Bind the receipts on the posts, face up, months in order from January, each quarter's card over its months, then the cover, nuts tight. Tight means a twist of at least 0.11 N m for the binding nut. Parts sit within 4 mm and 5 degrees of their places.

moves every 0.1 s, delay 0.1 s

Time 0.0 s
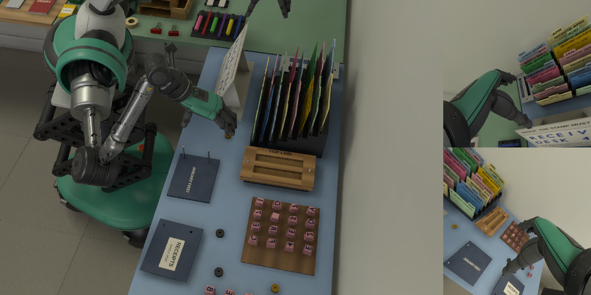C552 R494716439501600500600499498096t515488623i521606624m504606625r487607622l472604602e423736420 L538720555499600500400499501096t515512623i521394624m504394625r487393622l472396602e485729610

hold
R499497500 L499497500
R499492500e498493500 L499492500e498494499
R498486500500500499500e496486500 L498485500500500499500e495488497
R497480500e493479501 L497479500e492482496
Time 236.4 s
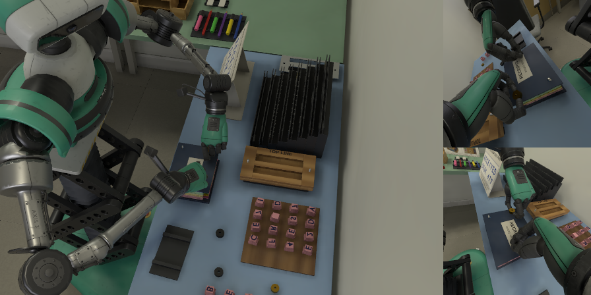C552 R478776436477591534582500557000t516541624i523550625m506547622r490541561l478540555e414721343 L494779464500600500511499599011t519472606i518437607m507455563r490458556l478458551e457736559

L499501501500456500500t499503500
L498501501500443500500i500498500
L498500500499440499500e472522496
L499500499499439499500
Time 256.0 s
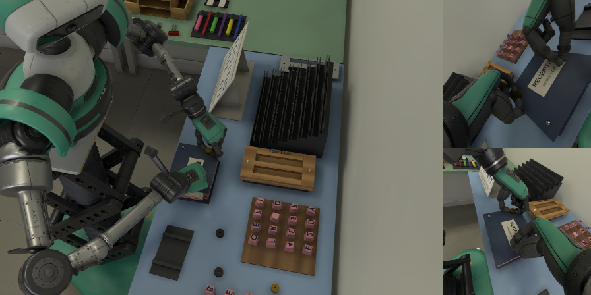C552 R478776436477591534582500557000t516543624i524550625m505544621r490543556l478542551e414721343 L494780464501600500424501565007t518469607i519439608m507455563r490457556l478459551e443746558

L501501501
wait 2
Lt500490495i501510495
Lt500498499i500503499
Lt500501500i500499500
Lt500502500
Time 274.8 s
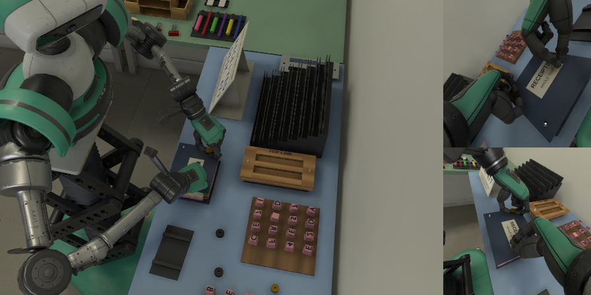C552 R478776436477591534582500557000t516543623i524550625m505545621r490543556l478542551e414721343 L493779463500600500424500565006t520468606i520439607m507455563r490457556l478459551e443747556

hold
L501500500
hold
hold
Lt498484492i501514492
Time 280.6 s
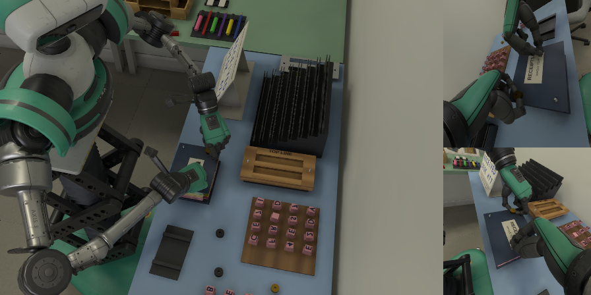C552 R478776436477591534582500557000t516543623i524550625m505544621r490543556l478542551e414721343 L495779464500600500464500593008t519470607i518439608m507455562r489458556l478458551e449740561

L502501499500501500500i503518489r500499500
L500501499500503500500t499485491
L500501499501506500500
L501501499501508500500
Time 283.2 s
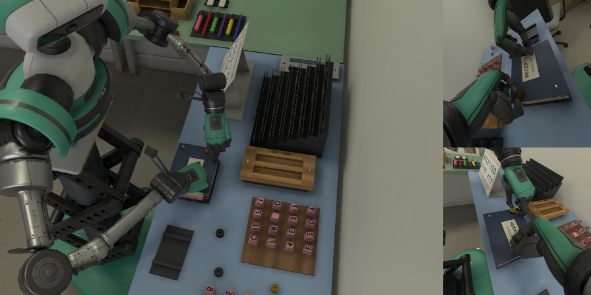C552 R478776436476591534582500557000t516543623i524550625m505544621r490543556l478542551e414721343 L496779464500600499489501599008t515470607i518439609m507455562r490457556l478458551e453738560

Lt501507501i499490499m500501505r500502503l500502504
Lt501504500i499492499m500502507r500501503l500501503
Li499496499m500502507r500502506l501502506
Lm500500506r500500504l501501504
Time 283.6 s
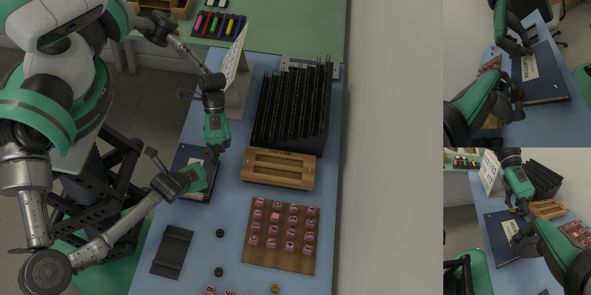C552 R478776436476591534582500557000t516543623i524550625m505544621r490543556l478542551e414721343 L496779464500600500489500599017t516475607i517430608m507457569r490459560l478460555e453738560

L500493499501498500500i500501500m499500505r500500504l501501504
L499484500501496500500r500500502
L499482500500491500500t501500500r500500502l500500502
L499488500500485500500
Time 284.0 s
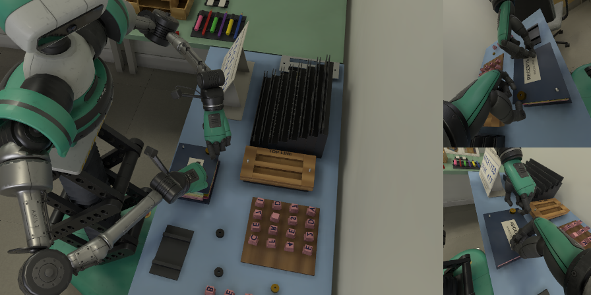C552 R478776436476591534582500557000t516543623i524550625m505544621r490543556l478542551e414721343 L495774464500600500482500598016t517475607i517431608m506457574r490459564l479461559e454737561

L498494499500482501500r500501501
L498495499500481500500r500501501
L498495500500480500500
L499495500500480500500
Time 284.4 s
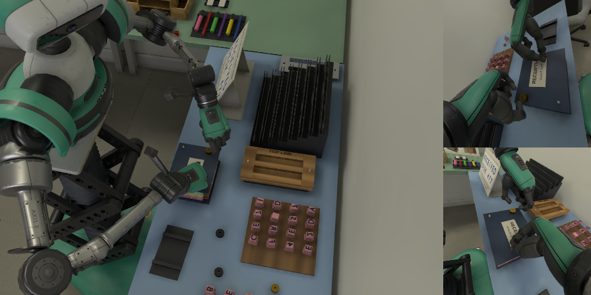C552 R478776436476591534582500557000t516543623i524550625m505544621r490543556l478542551e414721343 L494772464500600500456500590016t517475607i517431608m506457574r490460566l478461560e451738562

L499496499500481500500
L499496499500481500500
L499496500500484500500
L500497500500488500500
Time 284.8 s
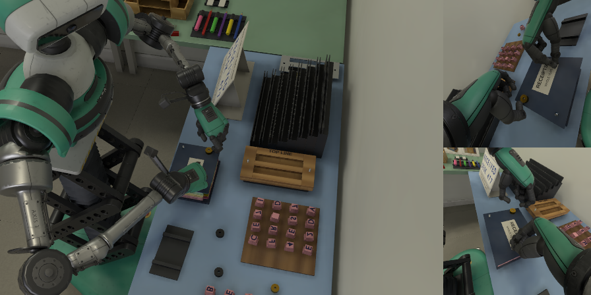C552 R478776436476591534582500557000t516543623i524550625m505544621r490543556l478542551e414721343 L494770464500600500434500576016t517475607i517431608m506457574r490460566l478461560e449741560

L500498499500493500500
hold
L500500500
hold
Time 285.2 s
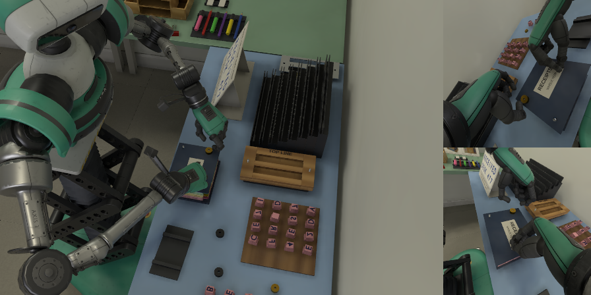C552 R478776436476591534582500557000t516543623i524550625m505544621r490543556l478542551e414721343 L494770464500600500430500571016t517475607i517431608m506457574r490460566l478461560e449742559

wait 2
Li500500501
Lt500503505i500495508m500500507
Lt501514515i500483516m499496524
Lt501526517i504471515m499465546
Lt498531510i506472507m501441541
Lt497522502i504487501m501445522
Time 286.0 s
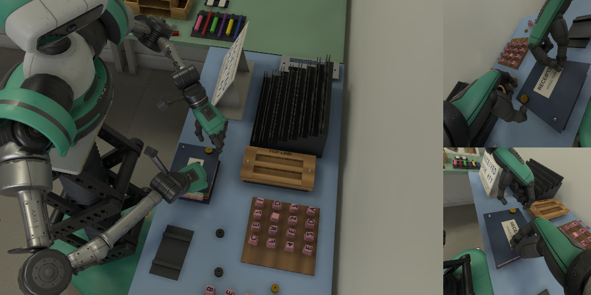C552 R478776436476591534582500557000t516543623i524550625m505544621r490543556l478542551e414721343 L494770464500600500430500571059t518496624i519405626m505439615r490460566l478461560e449742559

Li503494498
Lt499503499m500489499
Rt500513495i498493497
Lt500497501i501502500m500504500
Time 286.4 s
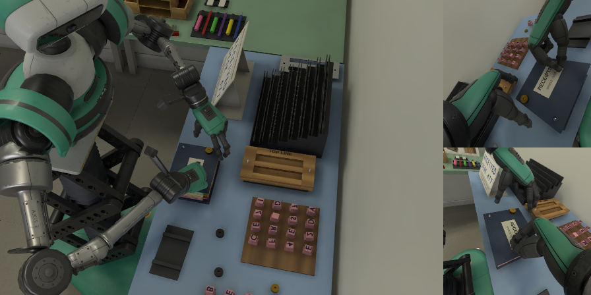C552 R478776436476591534582500557000t516543623i524550625m505544621r490543556l478542551e414721343 L494770464500600500430500571096t515511623i523398625m506394625r490460566l478461560e449742559

Rt501513495 L500501500501500500500t500491501i501507500m500511500
Ri497493497 Lt500486501i501508499m500513500
L500502499t500488500i500506499m500512500
Lt500490500i500507499m500512500
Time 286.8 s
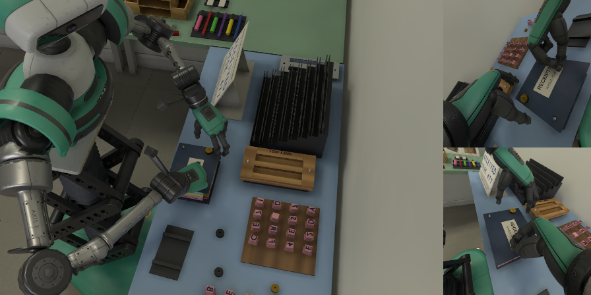C552 R478776436476591534582500557000t516543623i524550625m505544620r490543556l478542551e414721343 L494770464500600501430499571078t515500625i524407626m506406625r490460566l478461560e449742559

L500502500t500488500i500511500m500512500
Lt500487500i500511500m500512500
L500502500t500489500i500512500m500512500
Lt500491500i500512500m500512500
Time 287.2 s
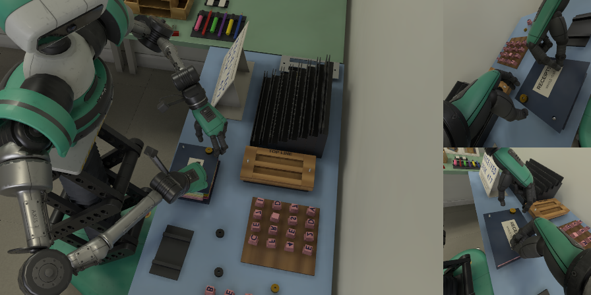C552 R478776436476591534582500557000t516543623i523550625m505544620r490543556l478542551e414721343 L494771464500600501430500571050t515485625i524419626m506421625r490460566l478461560e448742559

L501502500t500491500i500511500m500505500
Lt500497500i500506500m500504500
L501502500t500496500
L500502499t500497499i500503499m500503499
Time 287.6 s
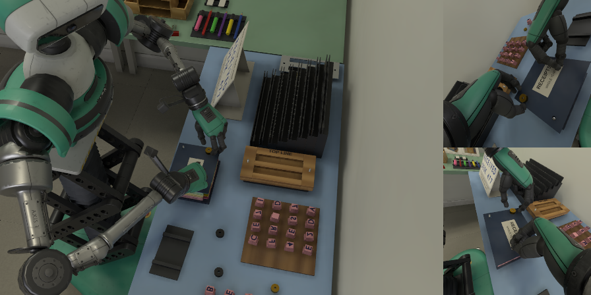C552 R478776436476591534582500557000t516543623i523550625m505544620r490543556l478542551e414721343 L494771464500600501430500571031t515477625i524431626m506430625r490460566l478461560e448743559

L500502499t500499500i500501500m501500500
Lt500499500
L501501500i500499500
L501502500
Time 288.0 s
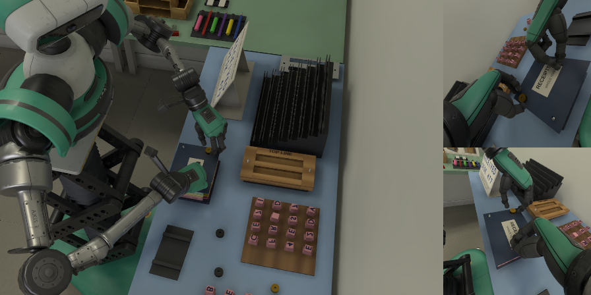C552 R478776436476591534582500557000t516543623i523550625m505544620r490543556l478542551e414721343 L494772464500600501430500571028t515475624i524432626m507431625r490460566l478461560e448743559

hold
L500502500m500501500
hold
L500502499
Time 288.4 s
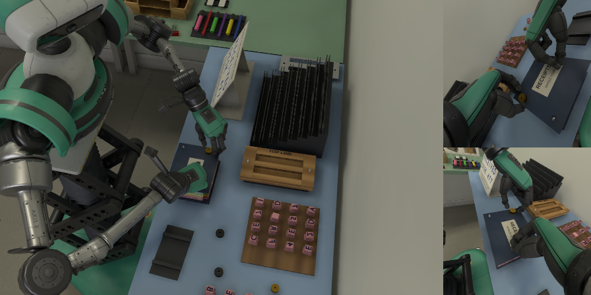C552 R478776436476591534582500557000t516543623i523550625m505544620r490543556l478542551e414721343 L494773464500600501430499571028t515475624i524432625m507431625r490460566l478461560e448743559

L501503499
L501505500
L500504500
L500503500
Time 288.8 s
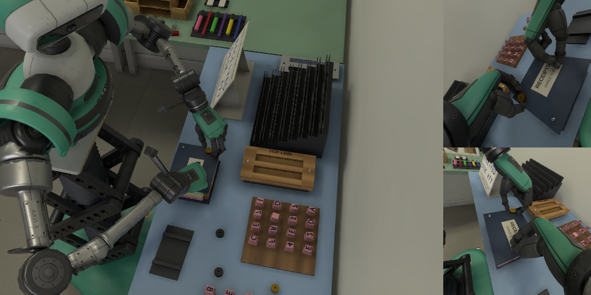C552 R478776436476591534582500557000t516543623i523550625m505544621r490543556l478542551e414721343 L494774464500600501430499571028t515475624i524432625m507432625r490460566l478461560e447743559

hold
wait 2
L500501499t500499500i500499500
Lt500494499i500502500m499503500l501500499
L500501499t500498500i500501500m500502500l501500500
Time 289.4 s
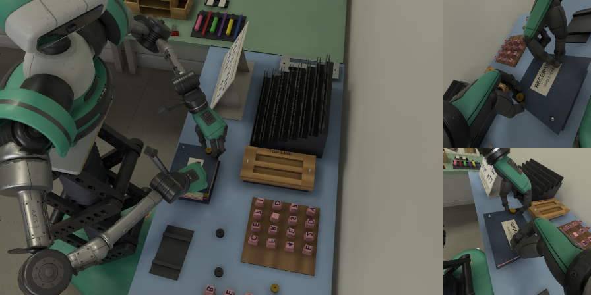C552 R478776436476591534582500557000t516543623i523550625m505544621r490543556l478542551e414721343 L493775464500600501430499571026t515474624i524432625m506433625r490460566l478461560e447743559

Lt500495500i500504500m500505500
Li500504500m500505500
Lt500496500i500504500m500505500
Lt500501500i500504500m500505500
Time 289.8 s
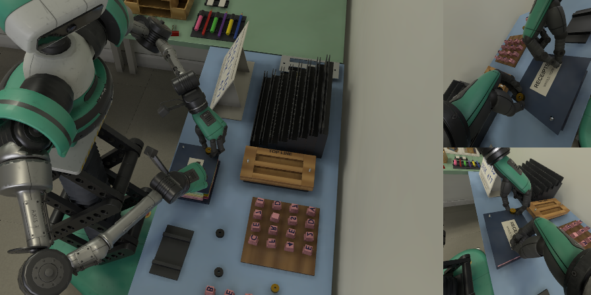C552 R478776436476591534582500557000t516543623i523550625m505544621r490543556l478542551e414721343 L493775464500600501430499571018t515471625i524437625m506438625r490460566l479461560e447743559

Lt500501500i500504500m500505500
Li500504500m500501500
L500501500t500496499i500501500m500502499
Lt501483495i499505498m499507497r500500498l500500498
Lt503473490i498511495m499512494r500500497l500500497
Lt503470487i497515494m499515492r500500497l501500497
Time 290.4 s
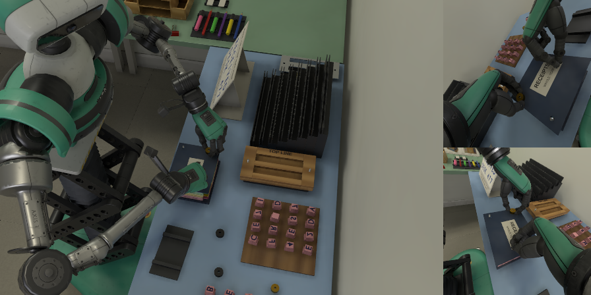C552 R478776436476591534582500557000t516543623i523550625m505544620r490543556l478542551e414721343 L493775464500600501430499571013t515469624i524439625m506442625r490460565l479461559e447743559

L501500499500501500500t504471488r500500497l501499497
L501500499500503500500r500500497
L501500499500506500500r500500497l500500498
L501500499500507500500r500499497l500500498
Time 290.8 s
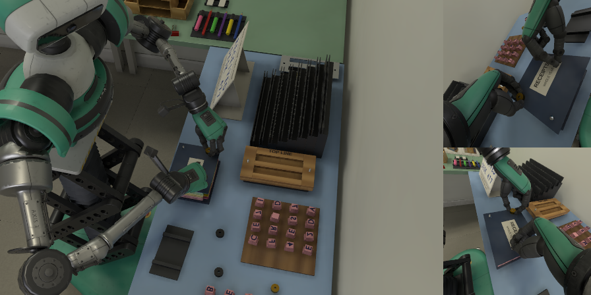C552 R478776436476591534582500557000t516543623i523550625m505544620r490543556l478542551e414721343 L493775464500600501432499573012t515468624i523440625m506442625r490460561l479460555e447742560

L501500499500507500500
L500500499500507500500t502471488r500499497l500499498
L500500499500507500500
L500500499500507500500
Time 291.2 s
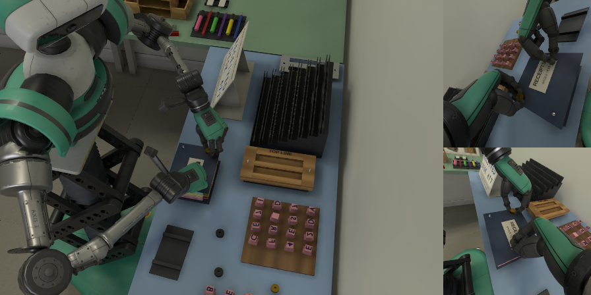C552 R478776436476591534582500557000t516543623i523550625m505544620r490543556l478542551e414721343 L493775464500600501440499580012t516468624i523440625m506443625r490459557l478460553e448741561

L500500499500508500500m500513493r500499499l500499499
L500500499499508500500
L500500499499507500500
L500500499500507501500t498471488r499499499
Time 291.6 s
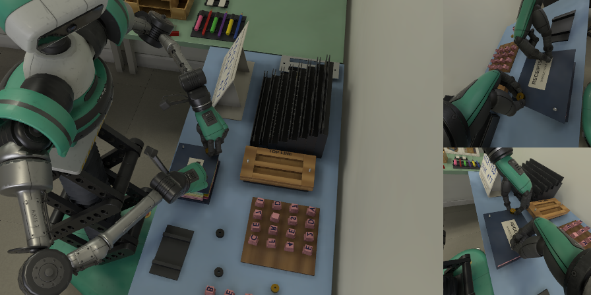C552 R478776436476591534582500557000t516543623i523550625m505544620r490543556l478542551e414721343 L494775464501600500449500586012t519468624i524439625m507443625r490458556l478459551e449739562

L499500499500508501500
L499500499500508500500
R499506499 L499500499500508500500
L499500499500508500500t496472488m498512494
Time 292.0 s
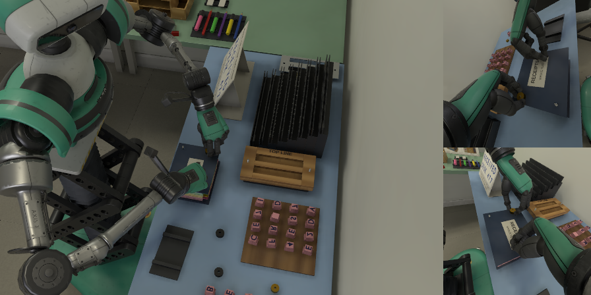C552 R478776435476591534582500557000t516543623i523550625m505544620r490543556l478542551e414721343 L494775464501600500458500591011t519468624i524439625m507443625r489457556l478459551e450738562

L499500499500508501500
L500500499500507500500
L501500500500507500500t495473488i498516494
L501500500500508500500
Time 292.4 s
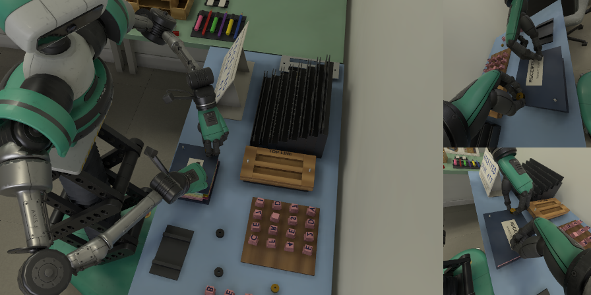C552 R478776435476591534582500557000t516543623i523550625m505544620r490543556l478542551e414721343 L493775464501600500467500595010t519467624i523439625m504444624r489457556l478459551e451737562

L501500500500507500500
L501500500500505500500
Lt493474489
hold
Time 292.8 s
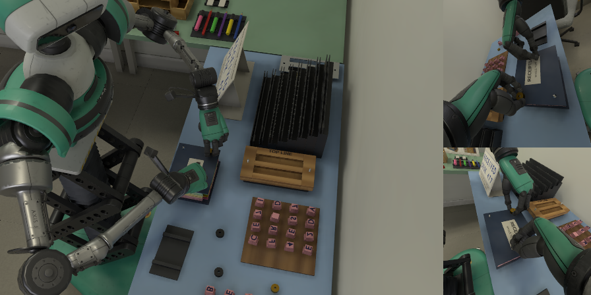C552 R478776435476591534582500557000t516543623i523550625m505544620r490543556l478542551e414721343 L494775464501600500475500597009t519466623i525439625m504444624r489457556l478459551e452737562

hold
hold
Lt492474489
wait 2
Rt500510496i499494498m500502502 Lt495487495i498508497m501506497
Rt500498499i500504500m501512504r500499504l501499503 Lt501500500i500501500m500501500
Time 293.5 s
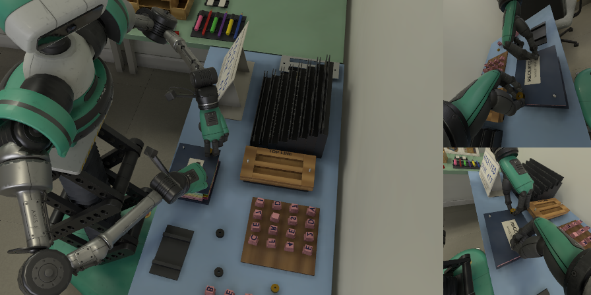C552 R478776435476591534582500557000t516543623i524551626m505544620r490543556l478542551e414721343 L494775464501600500475500597010t518467624i525439625m504444625r489457556l478459551e452737562

Rt499485501i502516501m501520505l501497505 Lt500501500i500499500m500499500
Rt499480501i500517500m501525505r500498508l500499504 Lt500501500i500499500m500498500
Rt497478502i499514499m501526506l500499502 Lt499501500i500498500m500497500
Rt497482501m501525506r500499505l500500502 Lt499502500i500497500m500497500
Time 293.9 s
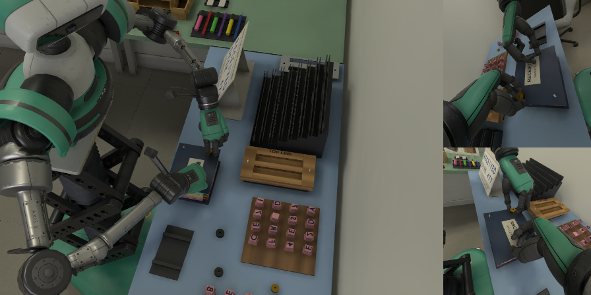C552 R478776435476591534582500557018t517529623i524567626m506558620r490540564l478540556e414721343 L494775464501600500475500597015t519469624i525437626m504441625r489457556l478459551e452737562

Rt497486501m501524507 Lt498509500i500493500m500489500r500501504l500501502
Rt497490500m500522506l501500502 Lt496510500i499494500m501487500l501502505
Rm500521506 Lt496509500m502491500r501503504l500501504
Rt499501500i500501500m500516506l501500502 L501501501t498502500m502498500r500501505
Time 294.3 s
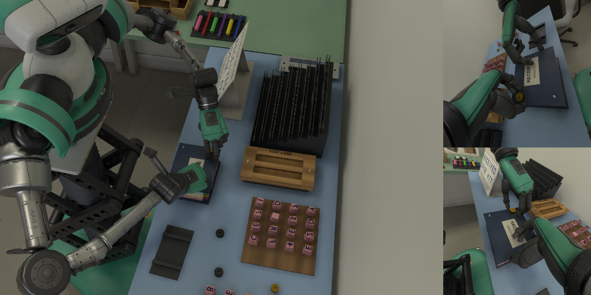C552 R478776435477591534582500557037t514516624i523570625m506567621r490540566l479539558e414720343 L493775464501600500476500597034t516478624i524430626m505429625r490459560l478460555e452737562

Rt501512499i500498500m500505504r500500498l501500500 Lt499498501r500501505l500500502
Rt502519497i500495499m500499502r500500497l500500498 Lr500499503
Rt502520497i500494499m500498502 Lt500498500r500500502l501500502
Rr500500497l501500497 L501500500r500500502
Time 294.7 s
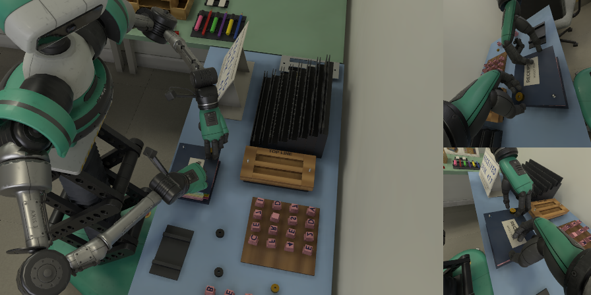C552 R478776435477591534582499557018t516532622i523566624m507565621r490540564l479539557e414721343 L493775464501600500476500597032t515477625i524430626m506430625r490460565l478460557e452736562

Rt499491502i500504501m500506504r500500502l500500502 Ll500500502
Rm500508505r500500502l500500502 Li499501500l500500501
R498502499m499509506
R498493499t500495501m499510506r500500501l500500502 Ll501501501
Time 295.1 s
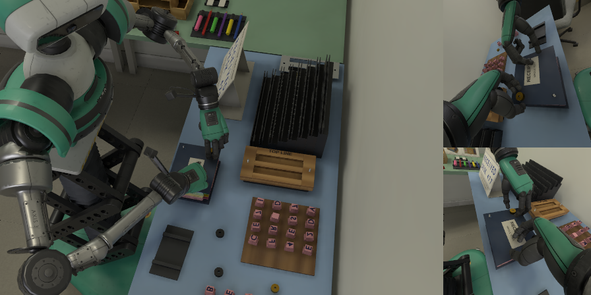C552 R478775435477591534582499557027t515525624i523569625m506565622r490540565l478539558e414721343 L493775464501600500476500597031t515476624i523430626m506430625r490460566l478460559e452736562

R498481494 L501495500500498500500
R498468487t500500501m500509503 L500487500500496500500i501499500
R501460479499501500500t500501500m500500499 L501478503500493500500
R507460473498503500500m500496498 L502472507500491500500
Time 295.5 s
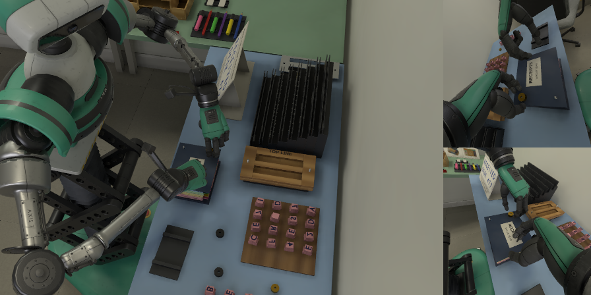C552 R478764430477591534583500556034t515523625i523570625m506575627r490540566l478539560e411714339 L494770464500600500470500595031t515476624i524430626m506430625r490460566l479461560e453736563

R512466473497504500500 L506469517500491500500
R514475478496504500500 L511469530500491501500
R512485485497503500500 L515471540501491501500
R507493492 L516472544501490500500
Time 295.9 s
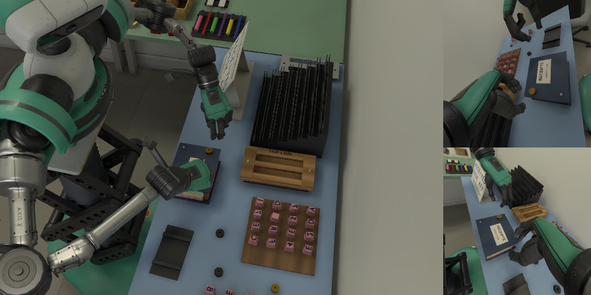C552 R483753421479593531586502551031t515524624i523570625m506571625r490540566l478539560e409708337 L498758475500600500458500591031t515476624i524430626m506430625r490460566l479461560e451727571

R502498497500501500500 L515471544500491500500
L515471544500491500500
L516472544500491500500
R500500501 L517473545501490501500
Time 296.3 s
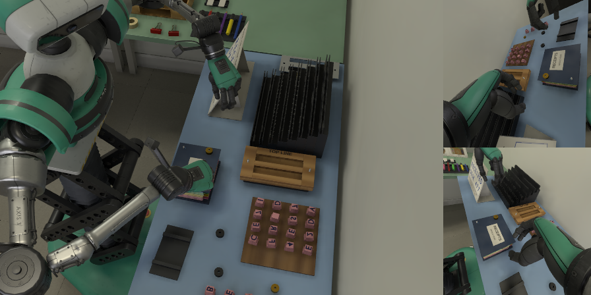C552 R483752420479593531586502550031t515524624i523570625m506570625r490540566l478539560e409708337 L504746494501600500446500584031t515476624i524430626m506430625r490460566l479461560e444711582

L517474546500490501500
L516475546500490501500
L516476546500491500500e475427506
L517476546501490500500e478442499
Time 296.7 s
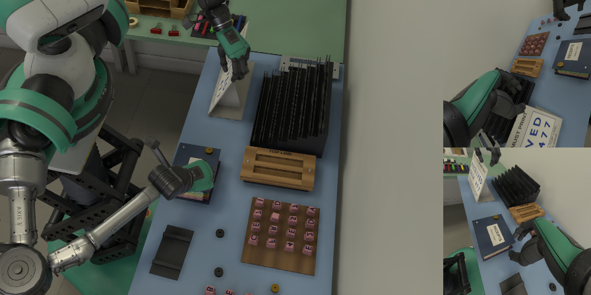C552 R483752420479593531586502551031t515524624i523570625m506570625r490540566l478539560e409708337 L511735512500600500435500576031t515476624i524430626m506430625r490460566l479461560e434684587

L518478548500489500500e479462498
L518480548500490500500
L518480549500490500500
L517480549501490500500
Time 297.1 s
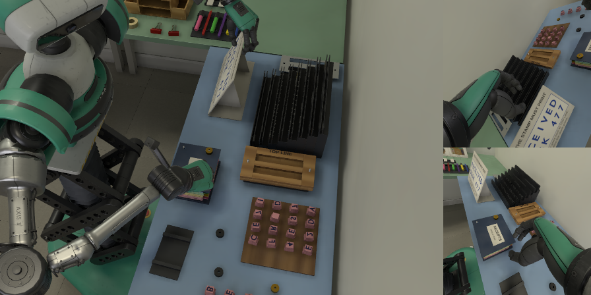C552 R483752420479593531586502551031t515524624i523570625m506570625r490540566l478539560e409708337 L519726532500600500424500565031t515476624i524430626m506430625r490460566l479461560e427672587

L516482544501490500500
L513485536501492500500
L509490524500495500500
L505495512
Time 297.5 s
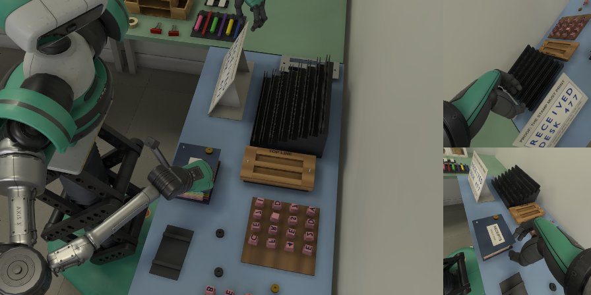C552 R483752420479593531586502551031t515524624i523570625m506570625r490540566l478539560e409708337 L524720547500600500418500557031t515476624i524430626m506430625r490460566l479461560e425671587

hold
L500500500
hold
hold
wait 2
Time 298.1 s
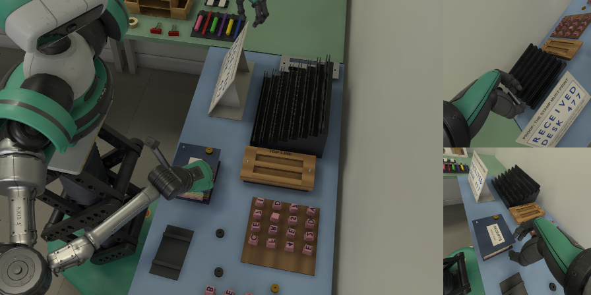C552 R483752420479593531586502551031t515524624i523570625m506570625r490540566l478539560e409708337 L525720548500600500417500556031t515476624i524430626m506430625r490460566l479461560e425672587

Rt500496501i500506502m500496498
Rt500485502i498516502m499483487
Rt500474501i495527500m499475469
Rt500472498i495528497m501479461
Rt500480497i494518497m501493469
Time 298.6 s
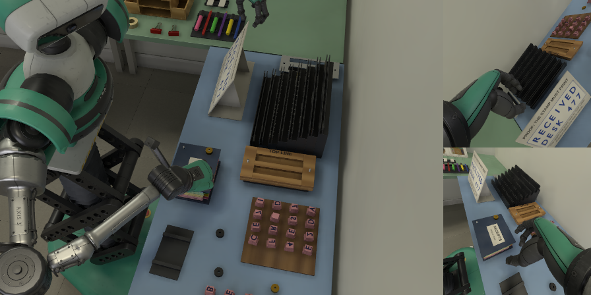C552 R483752420479593531586502551057t515499626i519597626m505545594r490540566l478539560e409708337 L525720548500600500417500556031t515476624i524430626m506430625r490460566l479461560e425672587

Rt500488497i496508497m501500482
Ri498502499m500500492
Rm500499496
Ri500501500
